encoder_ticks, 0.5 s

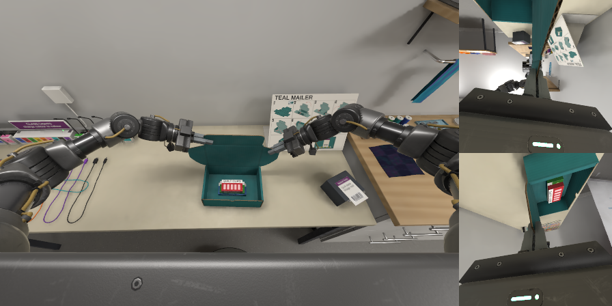R joints 66 45 -85 88 -46 20 44, 536 -171 209, 0 75 -67, -100 2 2, 2. L joints 54 40 -67 92 -39 21 35, 537 76 274, 5 -93 -37, 98 -2 19, 2. Torso joints 942. Base. Head 0 55. Camera 122 0 787, 57 0 -82, 0 -100 0
2795,2555,1086,3050,1527,2280,2548,2,2658,2499,1285,3100,1602,2291,2446,2,942,0,0,2048,2048,2674

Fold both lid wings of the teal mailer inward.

2794,2555,1086,3049,1525,2281,2551,0,2583,2548,1264,3198,1775,2198,2166,0,942,0,0,2048,2049,2674
